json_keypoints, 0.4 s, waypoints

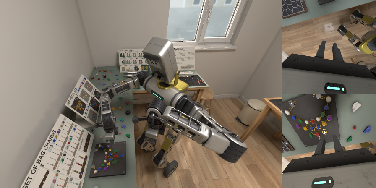R 456 -32 121, 0 0 -100, -57 -82 0, 26. L 340 212 318, 0 -1 -100, -87 -49 1, 24. Base. Camera 601 447 877, -49 -61 -63, -78 63 -1
{"right": {"points": [455.8, -32.6, 240.7, 469.1, -13.4, 120.7, 442.7, -51.3, 120.6]}, "left": {"points": [340.9, 213.3, 437.7, 321.2, 201.6, 317.9, 359.8, 223.2, 317.6]}, "base": [0.0, 0.0, 0.000]}

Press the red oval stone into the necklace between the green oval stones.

{"right": {"points": [423.6, -90.3, 259.7, 436.1, -71.4, 139.6, 409.7, -109.3, 139.8]}, "left": {"points": [340.8, 213.4, 437.7, 321.1, 201.7, 317.9, 359.7, 223.3, 317.6]}, "base": [-0.1, -0.1, 0.000]}
